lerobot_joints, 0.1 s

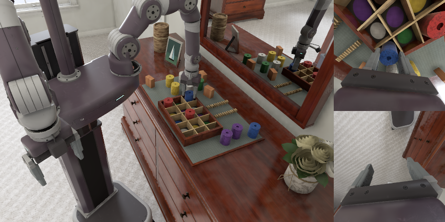R joints 16 -2 11 126 0 45 -16, 318 -262 361, 0 0 -100, 0 100 0, 94. L joints 70 40 34 97 0 7 40, 173 507 83, 0 0 -100, -94 -34 0, 50. Torso joints 949. Base. Camera 761 -384 877, -48 58 -65, 76 65 2
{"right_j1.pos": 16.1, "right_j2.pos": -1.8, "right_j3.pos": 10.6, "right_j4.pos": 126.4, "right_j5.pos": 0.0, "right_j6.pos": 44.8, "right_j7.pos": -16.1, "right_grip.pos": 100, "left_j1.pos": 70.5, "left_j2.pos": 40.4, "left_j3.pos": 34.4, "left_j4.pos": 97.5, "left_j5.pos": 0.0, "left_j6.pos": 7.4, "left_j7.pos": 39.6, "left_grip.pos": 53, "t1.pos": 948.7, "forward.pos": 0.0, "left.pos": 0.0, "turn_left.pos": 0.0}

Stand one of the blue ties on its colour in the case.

{"right_j1.pos": 16.2, "right_j2.pos": -1.8, "right_j3.pos": 10.6, "right_j4.pos": 126.5, "right_j5.pos": 0.0, "right_j6.pos": 44.8, "right_j7.pos": -16.2, "right_grip.pos": 100, "left_j1.pos": 70.4, "left_j2.pos": 42.2, "left_j3.pos": 35.0, "left_j4.pos": 96.3, "left_j5.pos": 0.0, "left_j6.pos": 6.1, "left_j7.pos": 39.7, "left_grip.pos": 45, "t1.pos": 948.8, "forward.pos": 0.0, "left.pos": 0.0, "turn_left.pos": 0.0}
